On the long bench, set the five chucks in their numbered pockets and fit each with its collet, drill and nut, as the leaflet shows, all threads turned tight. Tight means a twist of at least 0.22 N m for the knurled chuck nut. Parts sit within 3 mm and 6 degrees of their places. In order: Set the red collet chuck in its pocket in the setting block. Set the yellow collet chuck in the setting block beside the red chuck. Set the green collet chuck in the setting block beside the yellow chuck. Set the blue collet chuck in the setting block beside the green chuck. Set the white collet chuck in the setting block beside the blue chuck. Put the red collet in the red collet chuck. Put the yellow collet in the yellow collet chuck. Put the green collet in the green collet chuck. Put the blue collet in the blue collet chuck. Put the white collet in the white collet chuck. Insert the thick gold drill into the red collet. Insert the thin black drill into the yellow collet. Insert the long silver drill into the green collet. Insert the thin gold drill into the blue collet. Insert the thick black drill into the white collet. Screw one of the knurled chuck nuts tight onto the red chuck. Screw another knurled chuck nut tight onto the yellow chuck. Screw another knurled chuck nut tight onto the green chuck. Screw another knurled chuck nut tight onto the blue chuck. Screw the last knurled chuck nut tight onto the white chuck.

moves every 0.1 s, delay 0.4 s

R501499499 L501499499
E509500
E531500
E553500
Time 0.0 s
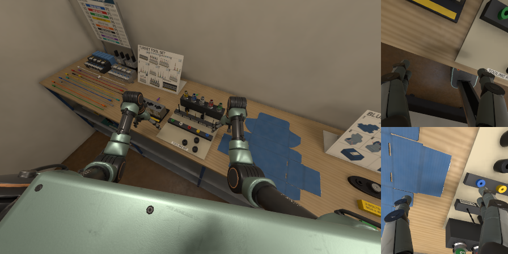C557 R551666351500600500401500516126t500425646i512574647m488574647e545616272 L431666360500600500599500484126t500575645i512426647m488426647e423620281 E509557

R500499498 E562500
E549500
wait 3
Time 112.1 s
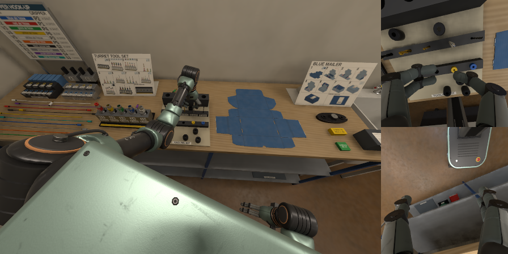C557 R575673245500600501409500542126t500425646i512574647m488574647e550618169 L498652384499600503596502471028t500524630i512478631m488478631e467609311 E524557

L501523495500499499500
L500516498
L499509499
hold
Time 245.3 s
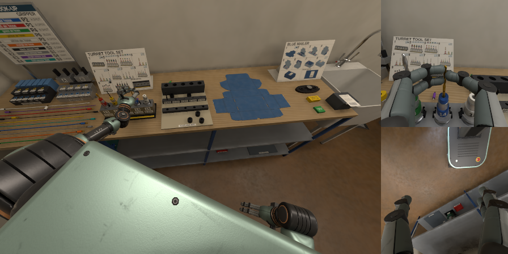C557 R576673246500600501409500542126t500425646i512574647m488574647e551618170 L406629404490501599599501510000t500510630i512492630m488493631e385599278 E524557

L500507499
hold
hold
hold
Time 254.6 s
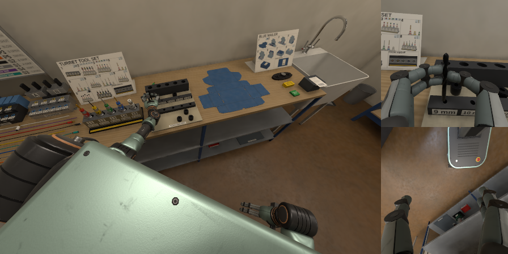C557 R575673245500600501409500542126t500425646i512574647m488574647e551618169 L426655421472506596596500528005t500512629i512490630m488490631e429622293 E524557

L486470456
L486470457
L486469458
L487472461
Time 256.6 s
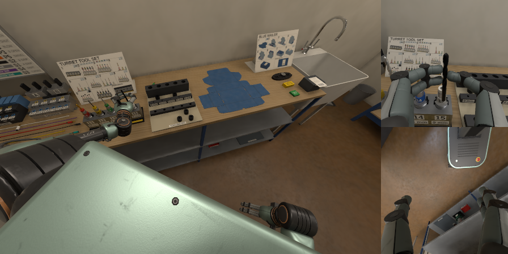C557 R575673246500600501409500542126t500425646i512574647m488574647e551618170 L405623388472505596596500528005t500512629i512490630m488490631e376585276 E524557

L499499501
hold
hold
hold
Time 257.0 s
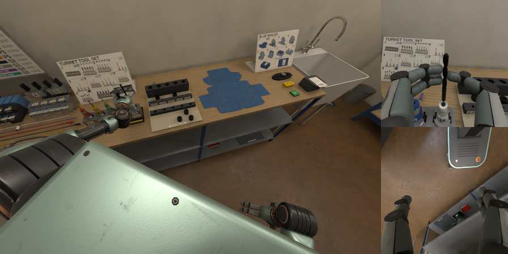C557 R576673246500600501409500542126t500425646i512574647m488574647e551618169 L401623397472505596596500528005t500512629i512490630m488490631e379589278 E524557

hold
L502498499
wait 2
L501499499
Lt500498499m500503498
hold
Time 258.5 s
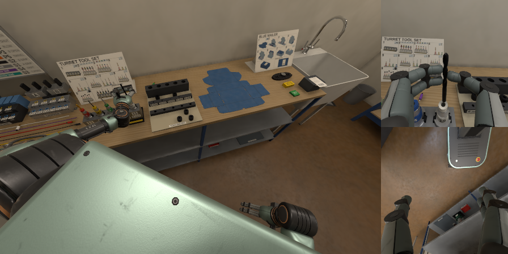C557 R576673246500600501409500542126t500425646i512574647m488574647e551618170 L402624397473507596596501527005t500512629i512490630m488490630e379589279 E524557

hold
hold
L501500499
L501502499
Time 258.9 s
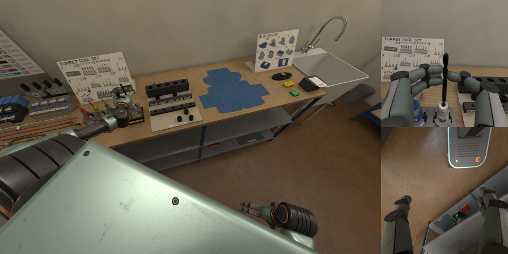C557 R576673246500600501409500542126t500425646i512574647m488574647e551618170 L402623397473507596596501527005t500512629i512490630m488490630e378588279 E524557

L500505499
L500507499
L501506499
L501504499
hold
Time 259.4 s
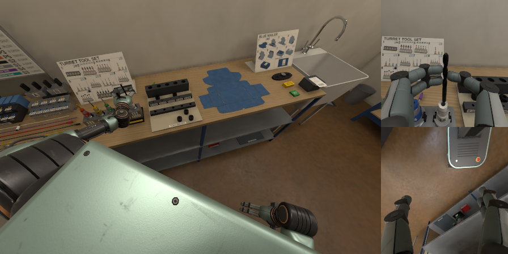C557 R576673246500600501409500542126t500425646i512574647m488574647e551618170 L402624397473507596596501527005t500512629i512490630m488490630e379589279 E524557

hold
L501499499
hold
hold
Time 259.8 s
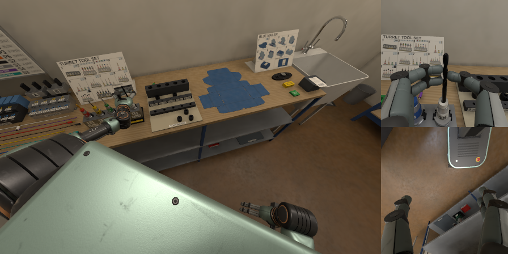C557 R576673246500600501409500542126t500425646i512574647m488574647e551618170 L401627397473507596596501527005t500512629i512490630m488490630e381593277 E524557

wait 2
L500500499500499501500
L500502499
L501503498
L501503498i500503499m500502500
L501503499
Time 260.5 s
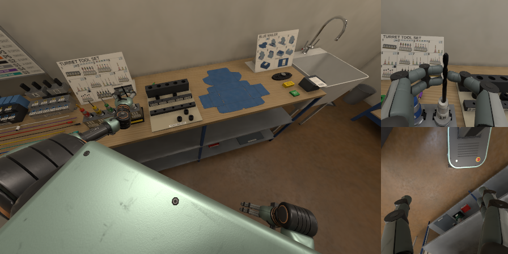C557 R576673246500600501409500542126t500425646i512574647m488574647e551618170 L402627397473507596596501527005t500512629i512490630m488490630e381594277 E524557

hold
hold
hold
hold
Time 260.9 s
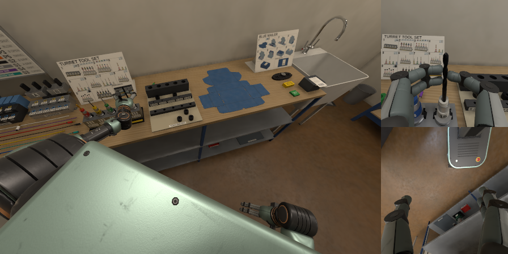C557 R576673246500600501409500542126t500425646i512574647m488574647e551618170 L402629397472506596596502528005t500512629i512490630m488490630e382596276 E524557

hold
L500504499
L500508499
L500512499
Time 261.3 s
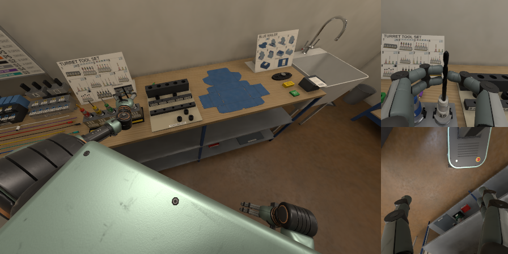C557 R575673246500600501409500542126t500425646i512574647m488574647e551618170 L402629397472506596596502528005t500512629i512490630m488490631e383597276 E524557

L500514499
L500513499
L500509499
hold
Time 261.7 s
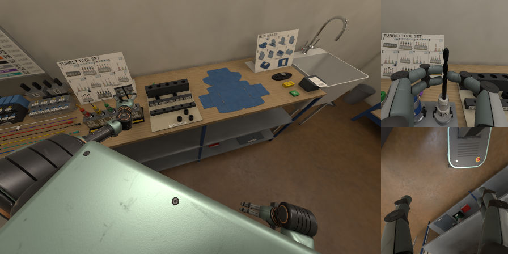C557 R575673246500600501409500542126t500425646i512574647m488574647e551618170 L401631397472506596596502528005t500512629i512490630m488490631e384598276 E524557

L500501499
hold
hold
L500498499
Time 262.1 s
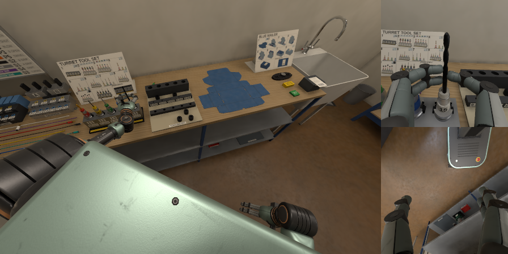C557 R575673246500600501409500542126t500425646i512574647m488574647e551618170 L401636397472506596596502528005t500512629i512490630m488490631e387603274 E524557

L500496499
L500496500502500501500
L500496500504500502500
L501498499504500502500
L501498499503500501500
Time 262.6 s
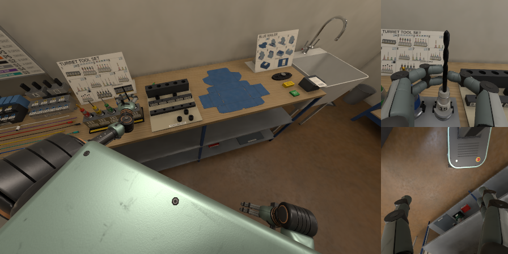C557 R575673246500600501409500542126t500425646i512574647m488574647e551618170 L401636397472507596596502528005t500512629i512490630m488490631e387603274 E524557

hold
hold
hold
hold
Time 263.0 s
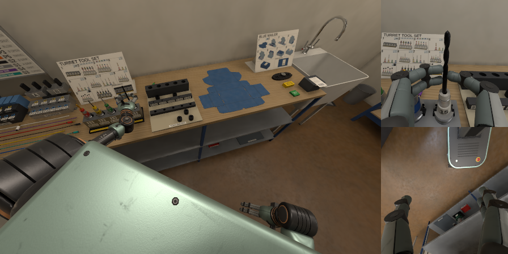C557 R576673246500600501409500542126t500425646i512574647m488574647e551618170 L401635397472502596596502528005t500513629i512490630m488490631e388604273 E524557

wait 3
L501500499
L501501499
L501502499
L500503499
L500505499t500497499m500503498
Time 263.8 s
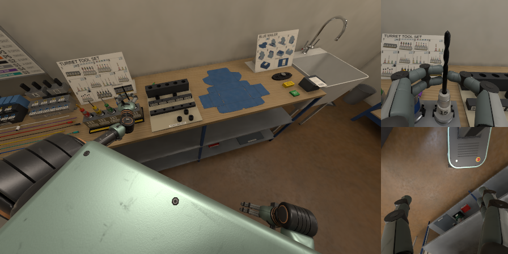C557 R576673246500600501409500542126t500425646i512574647m488574647e551618170 L401635397472501596596502528005t500513629i512490630m488490631e389605273 E524557

L501507499
L501506499
L500504499
L500502499
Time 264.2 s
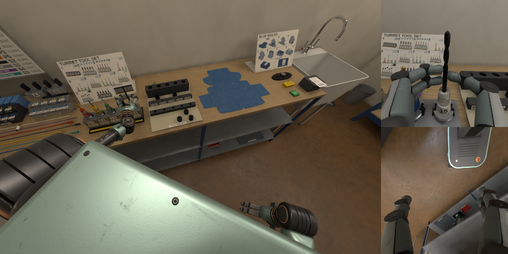C557 R576673246500600501409500542126t500425646i512574647m488574647e551618170 L401636397472501596596502528005t500513629i512490630m488490631e390606273 E524557

hold
hold
hold
hold
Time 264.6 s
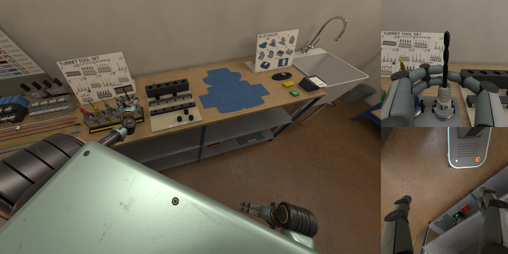C557 R575673246500600501409500542126t500425646i512574647m488574647e551618170 L401639398472501596596502528005t500513629i512490630m488491630e392608273 E524557

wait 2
Lt500499499i500502499m500501499
Lt500500499i500501500m500501500
Lt500502500i500498500m500499500
Lt500503500i500497500m500497500
Lt500504500i500495500m500496500
Lt500504500i500495500m500494500
Lt500502500i500496500
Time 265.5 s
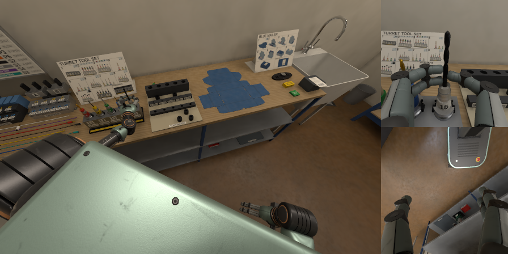C557 R576673246500600501409500542126t500425646i512574647m488574647e551618170 L401639398472501596596502528006t500513629i512490630m488490631e392608273 E524557

hold
hold
hold
L500496499
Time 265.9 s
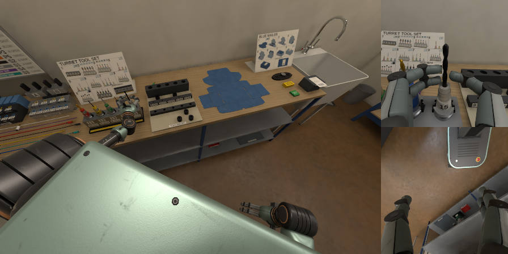C557 R575673246500600501409500542126t500425646i512574647m488574647e551618170 L401639398472501596596502528014t500517629i512486630m488486631e392608273 E524557

L500490499
L501487499
L501488499
L501491499
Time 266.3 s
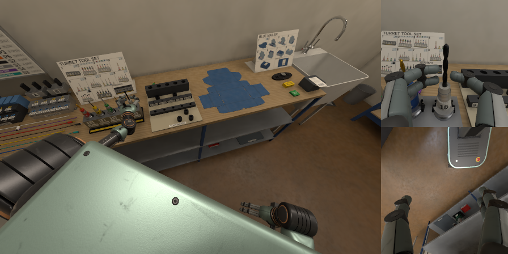C557 R575673246500600501409500542126t500425646i512574647m488574647e551618170 L401639398472501596596502528017t500518629i512484630m488483631e392608273 E524557

hold
hold
hold
hold
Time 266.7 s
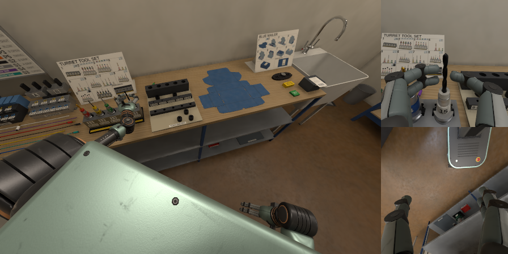C557 R576673246500600501409500542126t500425646i512574647m488574647e551618170 L401635398472501596596502528017t500518629i512483630m488483631e389605273 E524557

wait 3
L502496493t500502500i500497500m500498500
L504491486
L504478483i500498500m500498500
L504466484
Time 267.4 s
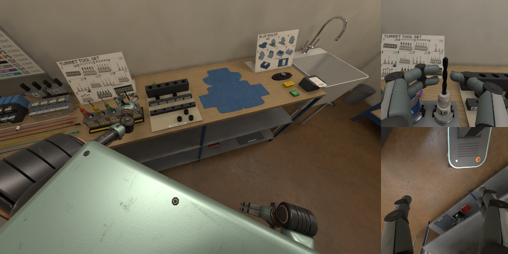C557 R576673246500600501409500542126t500425646i512574647m488574647e551618170 L401634397472501596596502528017t500518629i512483630m488483631e389604273 E524557

L504465490
L502471496
L501480500
L502487500
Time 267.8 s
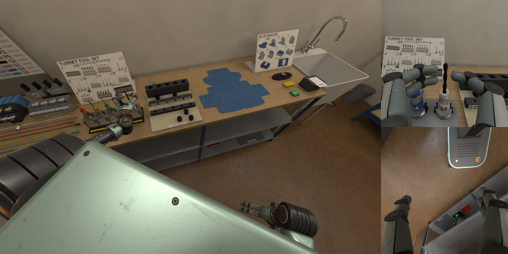C557 R575673246500600501409500542126t500425646i512574647m488574647e551618170 L403628392472501596596502528021t500520629i512481631m488482631e384599273 E524557

hold
hold
hold
hold
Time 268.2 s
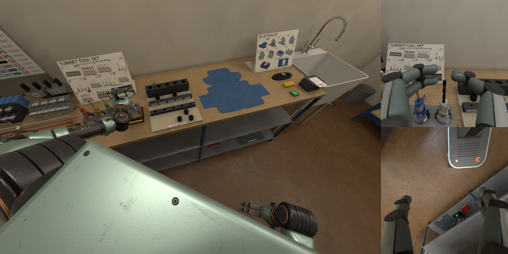C557 R576673246500600501409500542126t500425646i512574647m488574647e551618170 L403618391472501596596502528022t500520629i512481631m488481631e375581280 E524557

hold
L500498500
hold
hold
L500499498
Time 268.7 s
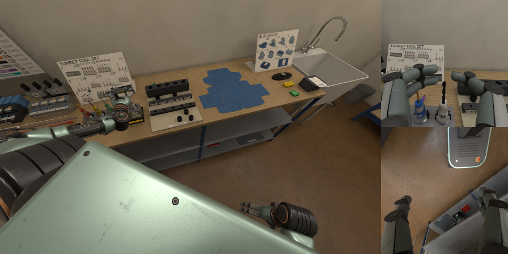C557 R576673246500600501409500542126t500425646i512574647m488574647e551618170 L404617391472501596596502528022t500520629i512481631m488481631e374579281 E524557

hold
hold
Lt500506506i500494506m500494506
Lt500522515i500477515m500477515
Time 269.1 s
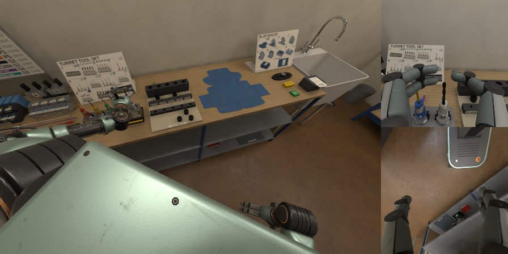C557 R576673246500600501409500542126t500425646i512574647m488574647e551618170 L403617391472501596596502528022t500520629i512481631m488481631e374579282 E524557

Lt500538517i500458516m500458516
Lt500545509i500454508m500454508
Li500469501
Lt500518497i500485498m500485498
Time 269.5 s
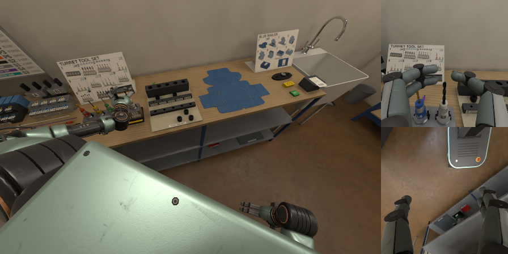C557 R576673246500600501409500542126t500425646i512574647m488574647e551618170 L403617391472501596596502528024t500521631i512480632m488480632e374578282 E524557

Lt500507498
hold
Lt500496500i500504500m500504500
L501498499t500487500i500512500m500512500
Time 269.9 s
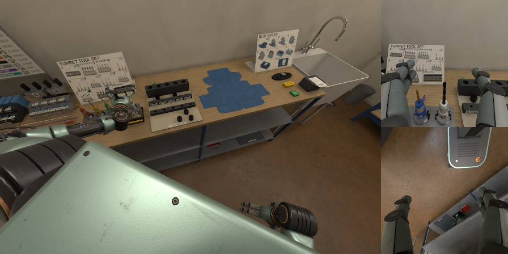C557 R576673246500600501409500542126t500425646i512574647m488574647e551618170 L403617391472501596596502528120t500568647i512431648m488431648e374578282 E524557

L501497499t500488500i500512500m500511500
Lt500490500i500511500m500511500
Lt500493500i500511500m500511500
Lt500495500i500511500m500511500
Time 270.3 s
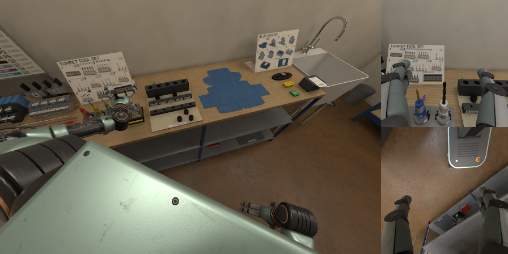C557 R576673246500600501409500542126t500425646i512574647m488574647e551618170 L403617391472501596596502528126t500574646i512428647m488428647e374578282 E524557

Lt500495500i500511500m500511500
Lt500494500i500511500m500511500
Lt500493500i500511500m500511500 B502502498
Lt500492500i500511500m500511500 B507511493
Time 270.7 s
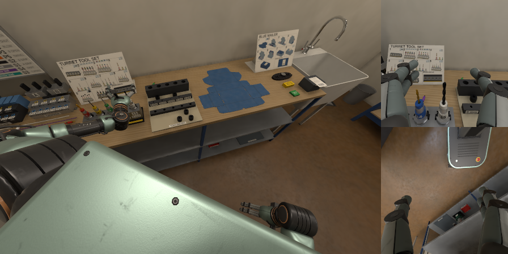C557 R576673246500600501409500542126t500425646i512574647m488574647e551618170 L403617391472501596596502528099t500559646i512443647m488443647e374578282 E524557

L500499500t500491500i500512500m500512500 B515523485
Lt500491500i500506500m500510500 B524535477
Lt500491500i500505500m500505500 B530543471
Lt500490500i500504500m500503500 B534548468
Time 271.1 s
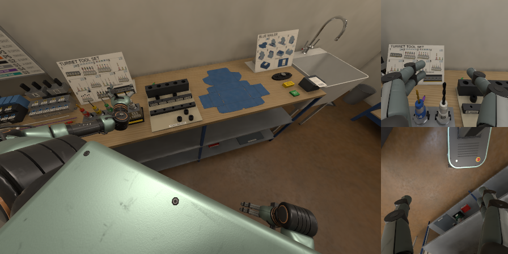C557 R575673246500600501409500542126t500425646i512574647m488574647e551618170 L403617391472501596596502528078t500552646i512457647m488457647e374578283 E524557

Lt500497500i500501500 B535549466
Lt500495499i500507499m500507499 B534546468
Li500501499m500501499 B528539473
Lt500495499i500503499m500503499 B521530480
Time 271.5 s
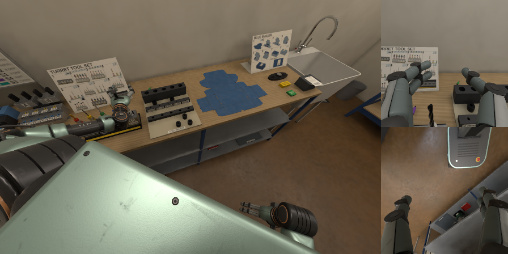C556 R575673246500600501409500542126t500425646i512574647m488574647e550618171 L403616391472501596596502528057t500541646i512467647m488468647e373577284 E524557

Lt500489498i500506499m500506499 B511517488
Lt500499500i500500501m500499500
Lt500501501i500497501m500496501
Lt500503501m500495501
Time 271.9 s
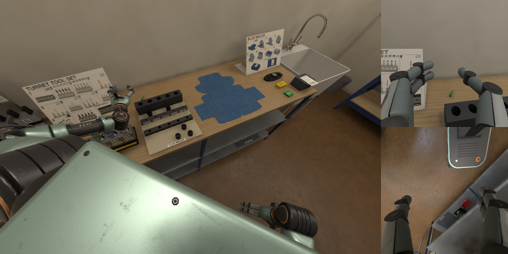C557 R576673245501600500409500542126t500425646i512574647m488574647e552618168 L404617390472501596596502528046t500535645i512472646m488472646e375577281 E524557

hold
hold
L498502503500500500500
hold
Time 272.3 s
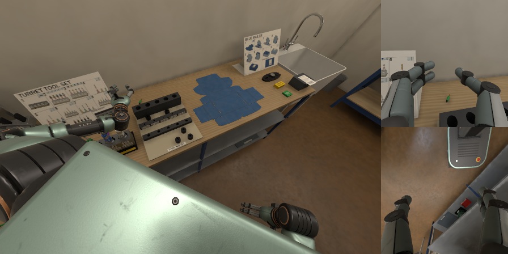C557 R576673245501600501409500542126t500425646i512574647m488574647e552618168 L404617390472501596596502528041t500530645i512472647m488472646e374577282 E524557

hold
hold
hold
L497500500500498498500
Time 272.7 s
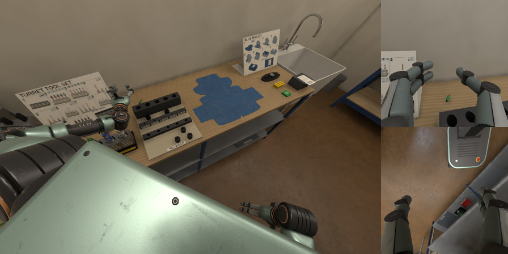C557 R576673246500600501409500542126t500425646i512574647m488574647e551618169 L403617391472501596596502528044t500531645i512470647m488470647e374577282 E524557

L492502501500495496500
L486503502500491493500
L481503502499488491500
L480504501499487490500
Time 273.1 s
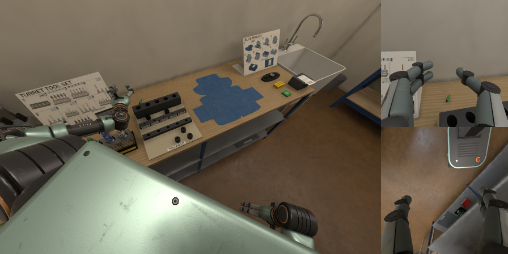C557 R575673246500600501409500542126t500425646i512574647m488574647e551618170 L403616391472501596596502528044t500531645i512470647m488470647e374577283 E524557

L482504501499487490500
L485503501500490492500
L489502500500492494500
L492502500499494495500
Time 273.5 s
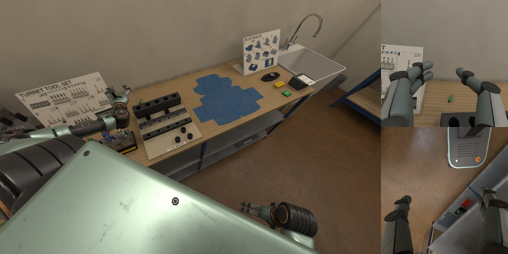C557 R576673246500600501409500542126t500425646i512574647m488574647e551618170 L397618392461505592592494539044t500531645i512470647m488470647e376581282 E524557

L494502499499495495500
L494504499499494494500
L493507498499492493500
L491510498498490491500
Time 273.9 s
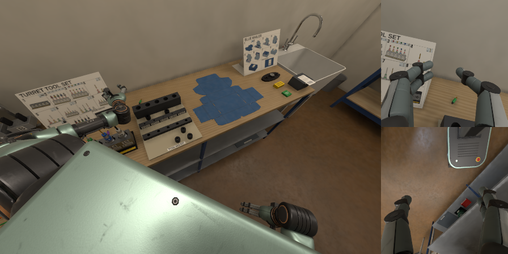C557 R575673246500600501409500542126t500425646i512574647m488574647e551618170 L390620392449511585584484552044t500531645i512470647m488470647e377585282 E524557

L489512498497488489500
L490511499497489489500
L492509498498491491500
L496506498499494493500
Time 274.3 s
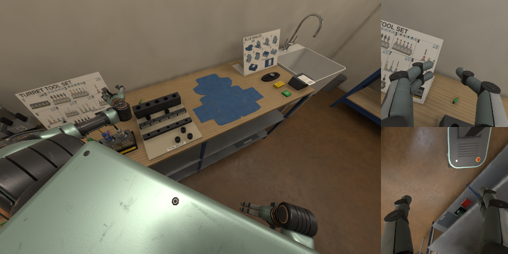C557 R576673246500600501409500542126t500425646i512574647m488574647e551618170 L387623392442517580577477560044t500531645i512470647m488470647e379588283 E524557

L498505498499495495500
L499505498498495495500
L500506498497494493500
L501508497497493490500
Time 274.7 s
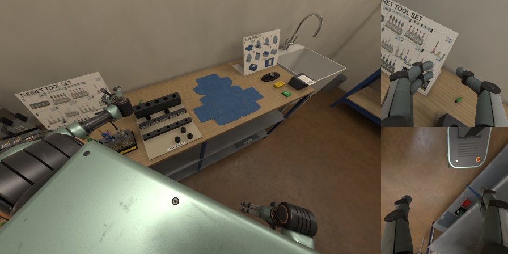C557 R576673246500600501409500542126t500425646i512574647m488574647e551618170 L382628392434529569562469572044t500531645i512470647m488470647e382592284 E524557

L502510497496491488500
L502510497496491488500
L502509497496492490500
L502506497497494492500
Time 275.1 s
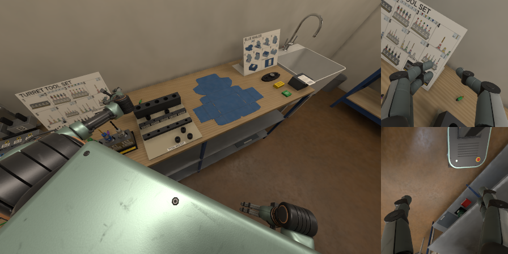C557 R576673246500600501409500542126t500425646i512574647m488574647e551618170 L382631391432537563554466577044t500531645i512470647m488470647e384594286 E524557

L502504498498496494500
L503503498498497494500
L505504498497496493500
L509506497496494490500
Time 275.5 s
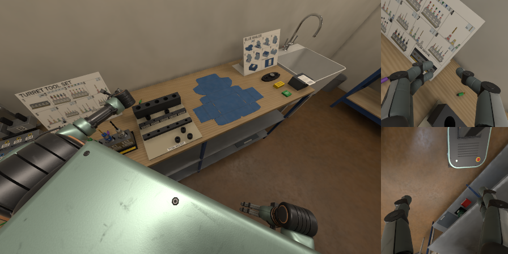C557 R576673246500600501409500542126t500425646i512574647m488574647e551618170 L382636390432551552538463585044t500531645i512470647m488470647e387596289 E524557

L514509497495493487500
L515509497494493486500
L513508498494494488500
L511507498495495490500
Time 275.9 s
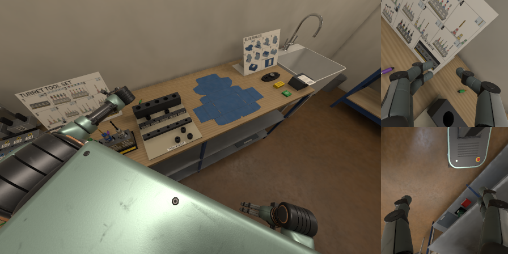C557 R576673246500600501409500542126t500425646i512574647m488574647e551618170 L383639389434559546529463588044t500531645i512470647m488470647e388597291 E524557

L511506498496496491500
L514506498496496489500
L517507498495496489500
L513504498496497493500
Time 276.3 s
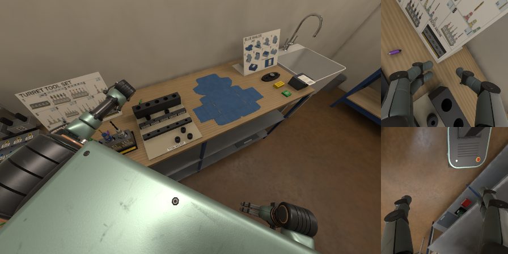C557 R575673246500600501409500542126t500425646i512574647m488574647e551618170 L389643388442574535514467593044t500531645i512470647m488470647e392599294 E524557

L506501499499499497500
hold
hold
hold
